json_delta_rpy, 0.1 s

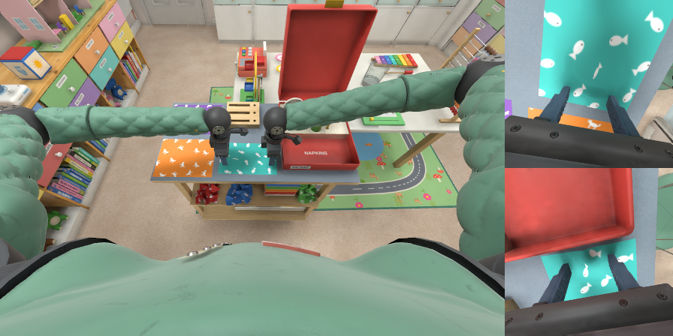R 565 -77 780, 0 0 -100, -100 1 0, 60. L 567 112 780, 0 0 -100, -100 1 0, 60. Base. Head 0 60. Camera 130 1 1456, 49 0 -87, 0 -100 0

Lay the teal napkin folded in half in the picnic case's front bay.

{"right": {"position": {"x": 0.0, "y": 0.0, "z": -2.3}}, "left": {"position": {"x": 0.0, "y": 0.1, "z": -1.9}}}
